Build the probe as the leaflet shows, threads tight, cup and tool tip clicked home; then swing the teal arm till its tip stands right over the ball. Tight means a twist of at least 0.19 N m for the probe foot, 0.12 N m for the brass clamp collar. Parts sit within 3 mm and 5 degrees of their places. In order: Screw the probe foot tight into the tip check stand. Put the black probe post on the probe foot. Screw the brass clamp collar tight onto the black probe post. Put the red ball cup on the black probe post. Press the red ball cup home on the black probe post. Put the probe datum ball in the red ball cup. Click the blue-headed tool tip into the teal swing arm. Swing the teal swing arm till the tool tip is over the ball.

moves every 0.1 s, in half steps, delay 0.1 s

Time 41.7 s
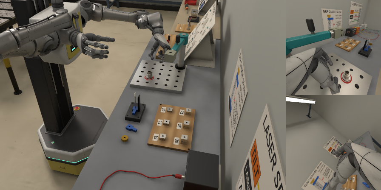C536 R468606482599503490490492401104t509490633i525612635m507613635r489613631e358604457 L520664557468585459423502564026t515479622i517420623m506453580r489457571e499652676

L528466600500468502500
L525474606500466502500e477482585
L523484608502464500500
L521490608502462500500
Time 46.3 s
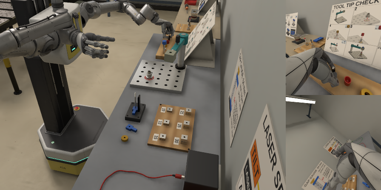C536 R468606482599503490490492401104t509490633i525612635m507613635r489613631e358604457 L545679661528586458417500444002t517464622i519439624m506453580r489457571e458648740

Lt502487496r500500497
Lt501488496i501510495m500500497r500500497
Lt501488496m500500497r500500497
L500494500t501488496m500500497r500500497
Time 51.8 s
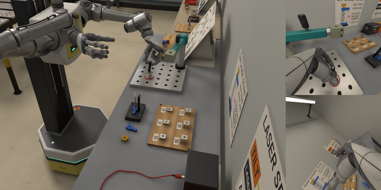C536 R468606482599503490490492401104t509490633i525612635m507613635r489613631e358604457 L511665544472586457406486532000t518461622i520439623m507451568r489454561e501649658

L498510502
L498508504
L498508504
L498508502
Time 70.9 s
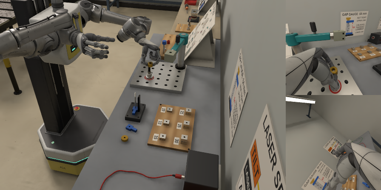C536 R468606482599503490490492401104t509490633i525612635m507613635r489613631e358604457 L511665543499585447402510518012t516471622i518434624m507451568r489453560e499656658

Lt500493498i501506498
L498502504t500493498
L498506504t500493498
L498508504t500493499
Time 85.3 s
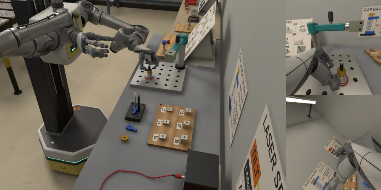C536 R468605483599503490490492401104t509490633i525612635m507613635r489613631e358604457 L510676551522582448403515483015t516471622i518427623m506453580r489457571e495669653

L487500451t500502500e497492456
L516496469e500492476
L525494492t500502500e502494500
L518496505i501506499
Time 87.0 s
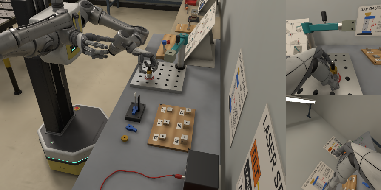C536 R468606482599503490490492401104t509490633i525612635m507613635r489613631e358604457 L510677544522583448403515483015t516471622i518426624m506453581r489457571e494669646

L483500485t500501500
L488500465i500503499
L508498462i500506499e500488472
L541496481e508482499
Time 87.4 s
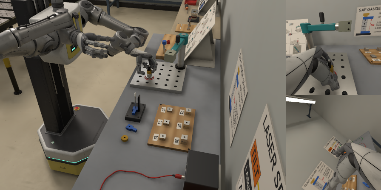C536 R468605482599503490490492401104t509490633i525612635m507613635r489613631e358604457 L508677540522583449403515482017t516472622i517424624m507452577r489457571e493669642

L552492497i500504499m500500503e511484519
L529498520i500500499m500498505e508494533
L503502548i500499500m500500503e505504544
L494498570t501496499m500500501e504510556
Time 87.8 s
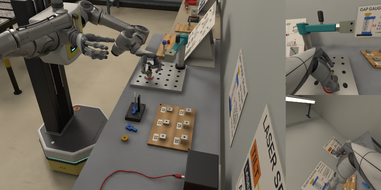C536 R468606481599503490490493401104t509490633i525612635m507613635r489613631e358604457 L514676540521583448402515484018t515475623i518428623m507453579r489457571e495667645

L486500567t502491499e501512546
L458506531t502488498e496514508
L447508487t501495499
L471504456t500501500
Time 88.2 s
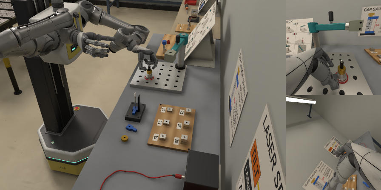C536 R469605483599503490490492401104t509490633i525612635m507613635r489613631e358604457 L510676551522582448403515483014t516471622i518427624m507453580r489457571e495670653

L498500444
L504498442500502500500
L515496453i501507499e498482462
L543496479i501507498e508478499
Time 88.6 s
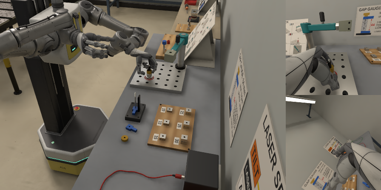C536 R468605482599503490490492401104t509490633i525612635m507613635r489613631e358604457 L508677540522583449403515482016t516471622i517424624m507453577r489457571e493669642

L552492497m500499503
L529496520i500501500m500498506
L503500546i500499501m500499504
L496498570t501495499m500500502
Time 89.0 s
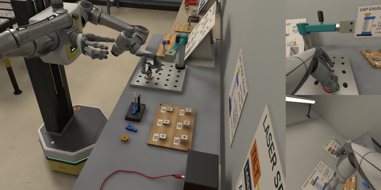C536 R468606480599503490490493401104t509490633i525612635m507613635r489613631e358604457 L514676541521583448402515484019t515476623i518428623m507453580r489457571e495667645

L490500568i500499500e503508550
L470504534t502488498m500500499e499506516
L460508491t501494499
L479504459t500500501
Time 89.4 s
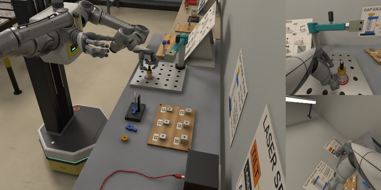C536 R468605483599503490490492401104t509490633i525612635m507613635r489613631e358603457 L511676551522582448403515483015t516471622i518427624m507453581r489457571e495669653

L498498444t500502501
L506498444e497486450
L515496459
L537496480
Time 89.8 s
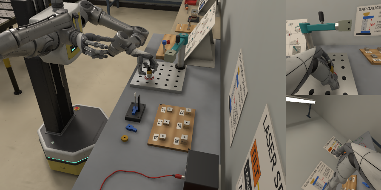C536 R468605482599503490490492401104t509490633i525612635m507613635r489613631e358604457 L509677541522583449403515483015t516471623i518426624m507453576r489457571e494668643

L542492497m500499504
L521496521m500498507
L499500550m500500503e507502547
L493498572t501497499m500500501e506504559
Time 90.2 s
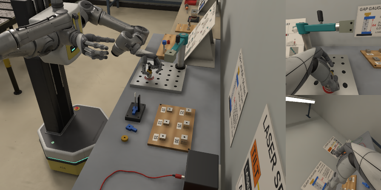C536 R468606480599503490490493401104t509490633i525612635m507613635r489613631e358604457 L514676540521583448402515484019t515475624i518427624m507453580r489457571e494668645

L490498570t502493498e503508550
L470504536t502488497e497512514
L460508491t501495498e493510478
L479504459t500500501e495500458
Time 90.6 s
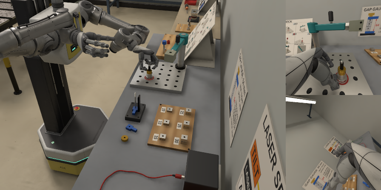C536 R469605483599503490490492401104t509490633i525612635m507613635r489613631e358603457 L509677551522583448403515483014t516470622i518427624m507453580r489457571e495669653

L498498446t500502501e497490452
L506498444e497488452
L515496459
L537496480
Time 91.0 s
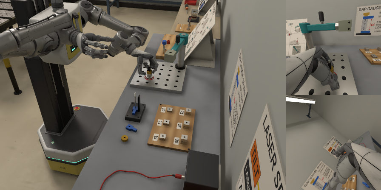C536 R468605482599503490490492401104t509490633i525612635m507613635r489613631e358604457 L509677541522583449403515483015t516471622i518426624m507453576r489457571e494668643

L542492497m500499504
L521496519m500498506
L494500538m500500503e504502532
L476500533t501496499m500500501e501504518
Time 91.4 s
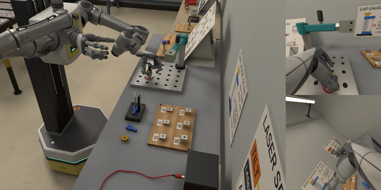C536 R468606480599503490490493401104t509490633i525612635m507613635r489613631e358604457 L514676540521583448402515484018t516474623i518427624m507453580r489457571e494668645

L476500525e500506506
L487500515e500504502
L496500504t501496499
hold
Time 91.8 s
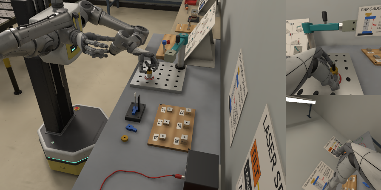C536 R468605482599503490490492401104t509490633i525612635m507613635r489613631e358604457 L511677544522583448403515483016t516472622i518427624m507453581r489457571e494669647

hold
hold
hold
hold
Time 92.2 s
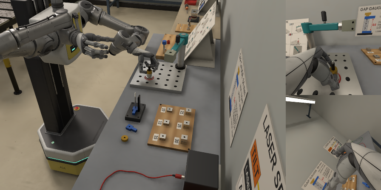C536 R468606482599503490490492401104t509490633i525612635m507613635r489613631e358604457 L510677544522583448403515484015t516471622i518427624m507453581r489457571e494668647

hold
Lt500500501i500503500
Li500505500
hold
Li501505500
Lt500500499i501505500
Lt500498500i500501500
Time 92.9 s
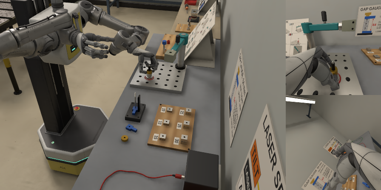C536 R468606482599503490490492401104t509490633i525612635m507613635r489613631e358604457 L510677544522583448403515484014t516472623i518431624m507453580r489457571e494668647

Lt501489497i501508496m500500498r500500499
Lt502479494i503517491m500500496r500500497
Lt503472489i505524486
L500498502t503473490m500500497r500500497
L502498502500508498500t503472489m500500497r500500497
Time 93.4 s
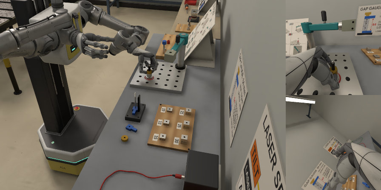C536 R468606482599503490490492401104t509490633i525612635m507613635r489613631e358604457 L510677544521583448402515484012t516471622i518433623m507453577r489457568e494668647

L502498502500522498500t503472490m500500497r500500497
L502498504500534498500t503472490m500500497r500500497
L504498504498540498500t503472490m500500497r500499497e508488559
L504498506500540498500t503472489m500500497r500499497
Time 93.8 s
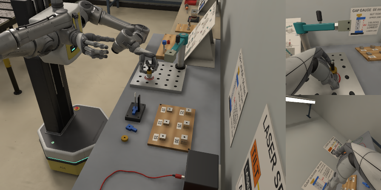C536 R468606482599503490490492401104t509490633i525612635m507613635r489613631e358604457 L510677543512583445401515501011t516471623i518433623m507453573r489456564e495668652

L503498508500540498500t503472489m500500497
L503500508500542498500t503472489m500500497r500499498
L505498510500542498500t503473489m500499498
L507498510500540498500t503474489m500499498r500498499
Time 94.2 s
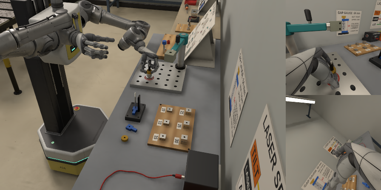C536 R468606481599503490490493401104t509490633i525612635m507613635r489613631e358604457 L509677542495583444406514530010t516469623i518434623m507453569r489455561e496665663

L509498513500540496500t503474489e507468543
L509498513500540496500t503474489i505523487e508462539
L511498515500540498500t503475489e508458533
L515498515498540498500t502476489e508452527
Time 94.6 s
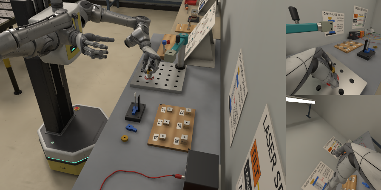C536 R468606481599503490490493401104t509490633i525612635m507613635r489613631e358604457 L508677542479583448419514556007t517467623i519435623m507452567r489453560e498660670

L517496515498540498500t502476489
L517496517500532498500t502477489
Lt502478490
L521494517t502479491
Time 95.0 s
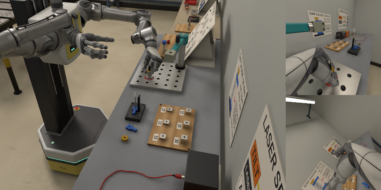C536 R467606481599503490490493401104t509490633i525612635m507613635r489613631e358603458 L507677542466583455435515575004t517465622i519438622m507452567r489453560e499650673

Lt502479491
Lt502479490
L502500504500500500500t502479490
Lt502479490
Lt502478491i504520488
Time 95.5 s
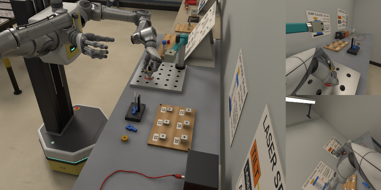C536 R468606482599503490490492401104t509490633i525612635m507613635r489613631e358603458 L507678541467583455436515575000t518461620i520441621m507451566r489453560e500650672

Lt502479492
L498498502500500500500t502479492
Lt502480491i503516490
Lt502480491
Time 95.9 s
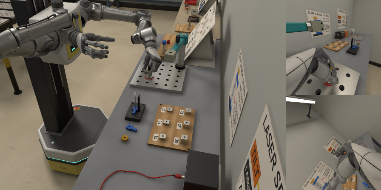C536 R468606482599503490490492401104t509490633i525612635m507613635r489613631e358603457 L506678541465582455436514575000t518459621i521446620m507450566r489453560e500650672

Lt502480491
Lt502480491i503513490
L505496508500498496500t501483492i502510492m500500502
L519494517500496494500t501494497i500499498m500502507r500502504
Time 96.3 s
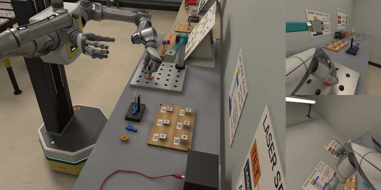C536 R468606482599503490490492401104t509490633i525612635m507613635r489613631e358604457 L506678541465582455436514575000t518459621i521447620m506450566r489453560e500650672

L527492522500494494500t499508501i498484503m500503510r500501507
L527494520t498514501i497479503m500502508r500502509
Lt498513501i497481501m501500506r500502507
Lt499508500i497489500m500500506
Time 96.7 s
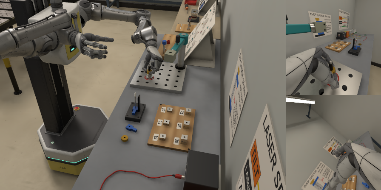C536 R468606481599503490490492401104t509490633i525612635m507613635r489613631e358603457 L509677543468583454434516574015t516471622i518428624m506453575r489456569e499650674

L498496502t499503500i499498500
Lt500499500i500502500
hold
Li500502500
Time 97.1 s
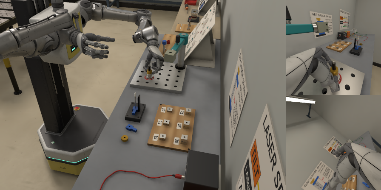C536 R468606482599503490490493401104t509490633i525612635m507613635r489613631e358604457 L510677544468583454434516574020t516475622i517424624m506453580r489457571e499650674

Lt500499500
L502500504
hold
hold
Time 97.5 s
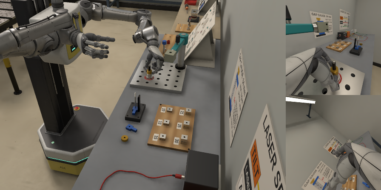C536 R468606482599503490490492401104t509490633i525612635m507613635r489613631e358604457 L510677544468583454434516574018t516474622i517425624m506453580r489457571e499650674

hold
L503486510t500501500i500499500
L509472519t499505500i499495500
L514456527500498500500t499508501i499492501
L518448533500496500500t498508501i499493501
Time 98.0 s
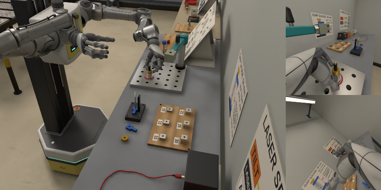C536 R468606482599503490490492401104t509490633i525612635m507613635r489613631e358604457 L512674545468583454434516573021t515475622i517423624m506453580r489457571e500647676

L523440544500490500500
L525438554502484502500
L526444562502480504500e491456548
L524450566502478502500e487462553
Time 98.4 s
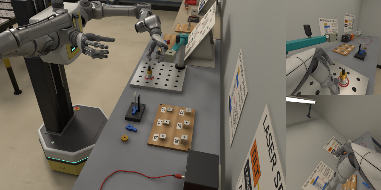C536 R468606482599503490490492401104t509490633i525612635m507613635r489613631e358604457 L517663554471583452429515568032t514483623i516416625m506453580r489457571e499640684

Re502496500 L525458574502474502500
L525466582502472504500
L524474588502468504500
L522486592504466504500
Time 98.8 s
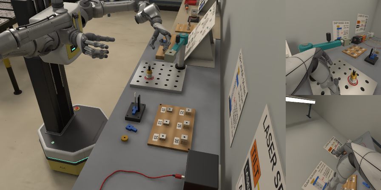C536 R468605482599503490490492401104t509490633i525612635m507613635r489613631e358604457 L523653569479582448417513554032t514483623i516416625m506453580r489457571e495633696

L520492591504466504500
L520500591502464504500
L518506591502464504500
L516512591504464506500
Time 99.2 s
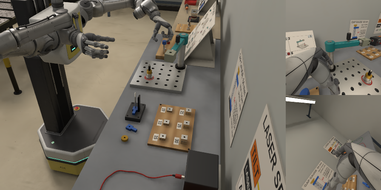C536 R468606482599503490490492401104t509490633i525612635m507613635r489613631e358604457 L528652589491583445405509530032t514483623i516416625m506453580r489457571e488631710

L516516591504464506500
L514522589504462504500e465494546
L514526589504462504500e463492546
Re504500500 L514528591504464504500
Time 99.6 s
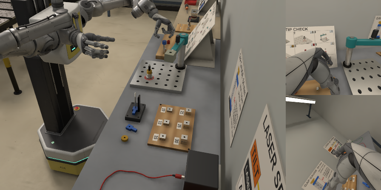C536 R468606482599503490490492401104t509490633i525612635m507613635r489613631e358603457 L532655608503583445400505503032t514483623i516416625m506453580r489457571e480631722

L512532593504464504500
L512532595504462504500
L512542599504464506500
L514542597504468504500
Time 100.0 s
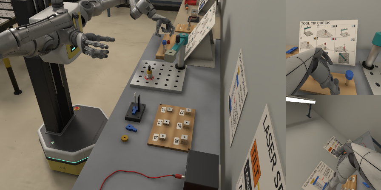C536 R468606482599503490490492401104t509490633i525612635m507613635r489613631e358604457 L536662628515585449403502476032t514483623i516416625m506453580r489457571e471630731

L512542593504472504500
L511538585502476502500
L508528565502484502500
L505518542502490502500
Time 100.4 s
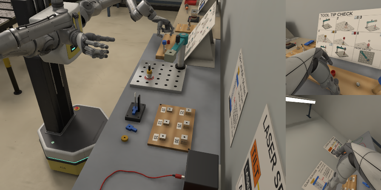C536 R468606482599503490490492401104t509490633i525612635m507613635r489613631e358604457 L539671648523586454410500456032t514483623i516416625m506453580r489457571e461630739

L501508520
L498502506
hold
L498498500
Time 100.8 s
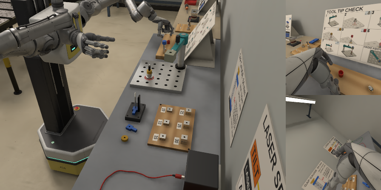C536 R468606482599503490490492401104t509490633i525612635m507613635r489613631e358604457 L540673654524586456412499452032t514483623i516416625m506453580r489457571e458629741

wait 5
L496498500
hold
L498498500
hold
hold
L500504496t500497499i500502499
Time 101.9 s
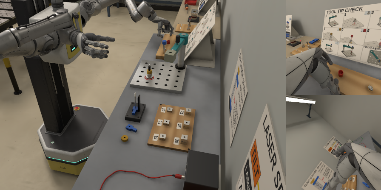C536 R468606482599503490490492401104t509490633i525612635m507613635r489613631e358604457 L539673654524586456412499452032t514483623i516416625m506453580r489457571e458629741

L505512492t501494499i501505499
L507518488
L509522485i501504500
L511524483500498498500i500505500
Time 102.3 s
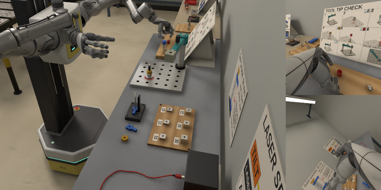C536 R468606482599503490490492401104t509490633i525612635m507613635r489613631e358604457 L541676652524586456412499452025t515478622i517421624m506453580r489457571e460632739

L511524485i500505500
L507520486t500498500i500505500e517514487
L505516490t501496500i501505500e515510489
Re502496502 Lt501495500i501505500
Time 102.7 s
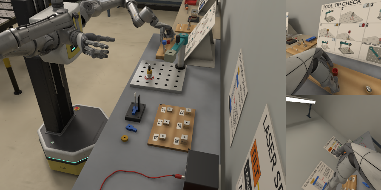C536 R468606482599503490490492401104t509490633i525612635m507613635r489613631e358604457 L543681649524586456413500451021t515477622i517426624m506453580r489457571e464636736

Lt501495500i501505500
Lt501495500i500505500
Lt501495500i500505500
Lt501495500i501506500
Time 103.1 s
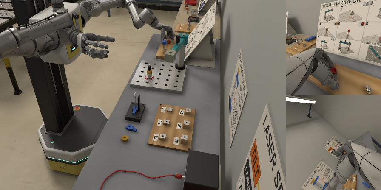C536 R468606482599503490490492401104t509490633i525612635m507613635r489613631e358604457 L543682648525586456413500451012t516471622i518432624m506453580r489457571e465637736

Lt501495500i501506500
L498498500t500498499i500503498
Lt501494498i501506496m500500498r500499498
Lt501489496i502510494m500500496r500500497
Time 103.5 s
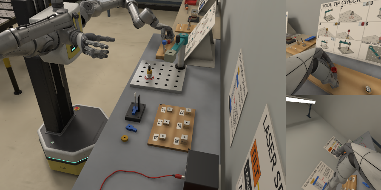C536 R468606482599503490490492401104t509490633i525612635m507613635r489613631e358604457 L544682648525586456413500451007t517467623i519435625m506453580r489457571e465637736

Lt501488496i502511495r500500497
Lt501488496m500500497r500500497
Lt501489497m500500497r500500497
L498496500t501489497m500500497r500500497
